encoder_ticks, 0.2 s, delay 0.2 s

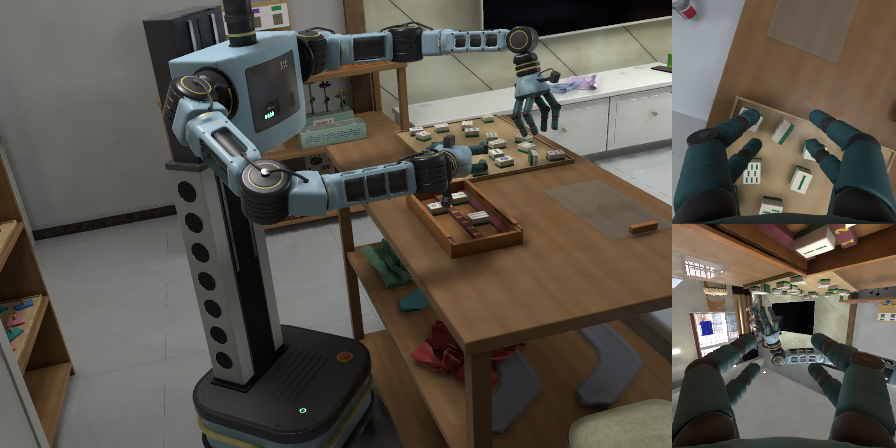R joints 59 27 -69 76 -40 46 8, 533 75 153, 0 98 -18, -100 0 0, 56, tips 19 -36 131, 19 36 131, -19 36 131, -19 -36 131. L joints 81 54 -78 57 95 -76 60, 616 408 106, 25 -22 -94, -52 -85 6, 51, tips 19 34 131, 19 -33 132, -19 -33 131, -19 33 131. Torso joints 607. Base. Camera 963 -1230 648, -46 78 -42, 88 46 -11
2721,2356,1264,2914,1587,2575,2139,56,19,-36,131,19,36,131,-19,36,131,-19,-36,131,2973,2659,1160,2693,3134,1182,2735,51,19,34,131,19,-33,132,-19,-33,131,-19,33,131,607,0,0,2048

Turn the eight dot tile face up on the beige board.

2725,2358,1263,2918,1587,2574,2146,56,19,-36,131,19,35,131,-19,36,131,-19,-36,131,3016,2606,1042,2699,3011,1187,3340,51,19,34,131,19,-34,132,-19,-34,131,-19,34,131,604,0,0,2048
